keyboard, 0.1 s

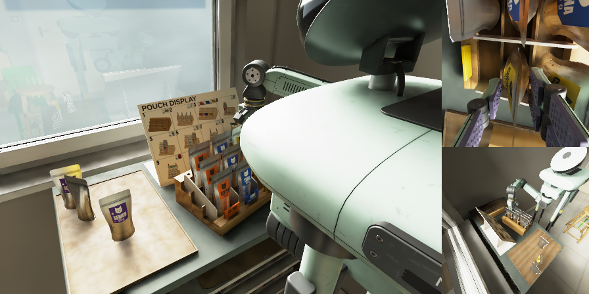R 101 429 787, 0 100 -2, -74 1 68, 31. Base. Camera 585, 0 48 88, 100 0 0

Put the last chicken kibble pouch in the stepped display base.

> r4 e1
